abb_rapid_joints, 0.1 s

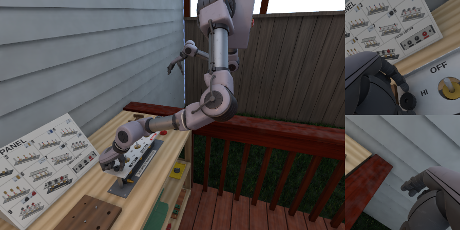R joints -13 21 129 14 -78 13, 399 -330 286, 0 0 -100, 100 0 0, 96, tips 15 -12 123, 26 105 124, 5 106 125, -16 106 122, -40 102 103. L joints -22 42 92 28 -34 21, 360 530 131, -1 -1 -100, -98 -19 2, 18, tips 15 -23 124, 22 -70 126, 5 -44 74, -11 -40 66, -27 -38 59. Torso joints 692. Base. Camera -85 947 686, 33 -80 -49, -93 -36 -4
T_ROB_R: MoveAbsJ [-13.2,21.0,129.3,13.8,-77.8,13.3], vmax, fine, tool0;
T_ROB_R: g_MoveTo 96.0;
T_ROB_R: Set_thumb [15.0,-12.1,123.1];
T_ROB_R: Set_index [25.9,105.4,124.4];
T_ROB_R: Set_middle [5.0,106.3,125.3];
T_ROB_R: Set_ring [-16.1,106.2,121.7];
T_ROB_R: Set_little [-39.7,102.0,103.2];
T_ROB_L: MoveAbsJ [-22.4,41.7,92.0,28.3,-34.3,21.1], vmax, fine, tool0;
T_ROB_L: g_MoveTo 18.3;
T_ROB_L: Set_thumb [15.0,-23.4,124.5];
T_ROB_L: Set_index [22.5,-69.8,126.1];
T_ROB_L: Set_middle [5.0,-43.5,74.0];
T_ROB_L: Set_ring [-11.3,-40.3,65.7];
T_ROB_L: Set_little [-27.1,-37.9,59.1];
Set_torso [692.2];
Set_base [0.0,0.0,0.0];

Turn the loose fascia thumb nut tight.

T_ROB_R: MoveAbsJ [-13.1,21.1,129.3,13.8,-77.8,13.3], vmax, fine, tool0;
T_ROB_R: Set_thumb [15.0,-12.0,123.1];
T_ROB_L: MoveAbsJ [-19.9,34.1,91.9,3.2,-45.7,54.1], vmax, fine, tool0;
T_ROB_L: g_MoveTo 18.2;
T_ROB_L: Set_thumb [15.1,-23.2,124.5];
T_ROB_L: Set_index [22.4,-69.7,126.1];
T_ROB_L: Set_middle [5.0,-43.7,73.7];
T_ROB_L: Set_ring [-11.5,-40.2,65.2];
T_ROB_L: Set_little [-27.4,-38.0,58.6];
Set_base [0.0,-0.1,0.0];
